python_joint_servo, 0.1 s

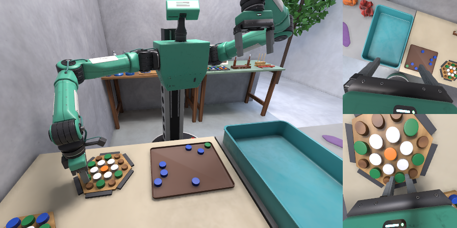R joints 94 68 -111 77 -85 74 -95, 595 -585 812, -1 0 -100, 98 22 -1, 29. L joints 117 22 -81 87 93 -101 63, 620 58 1230, 39 1 -92, -4 -100 -3, 110. Torso joints 559. Base. Camera 1081 -391 1313, -83 26 -50, 30 95 -1
right.servo_j([1.641, 1.187, -1.932, 1.344, -1.475, 1.295, -1.650])
right.gripper.move(0.029)
left.servo_j([2.037, 0.380, -1.407, 1.513, 1.619, -1.771, 1.098])
left.gripper.move(0.110)
torso.move(0.559)
base.move(0.000, 0.000, 0.000)

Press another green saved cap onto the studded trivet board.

right.servo_j([1.629, 1.188, -1.931, 1.344, -1.474, 1.274, -1.652])
right.gripper.move(0.000)
left.servo_j([2.037, 0.379, -1.408, 1.510, 1.618, -1.771, 1.097])
